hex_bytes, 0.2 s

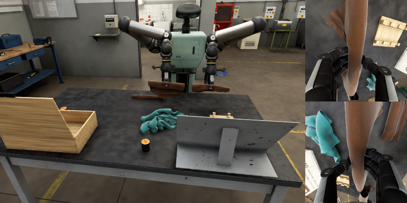R 79 503 1202, -1 97 -26, 6 26 96, 20, tips 0 -17 143, 23 20 147, 0 21 147, -23 21 147. L 369 525 1191, -2 96 -26, -6 -26 -96, 19, tips 0 16 143, 23 -22 146, 0 -20 146, -23 -19 146. Base. Camera 666, -1 46 89, 100 3 0

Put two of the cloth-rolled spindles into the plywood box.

8047FF801800800800F59800800800800800800800800800800800800800800800800800800F6B80080080080080080080080080080080080082379B7FB
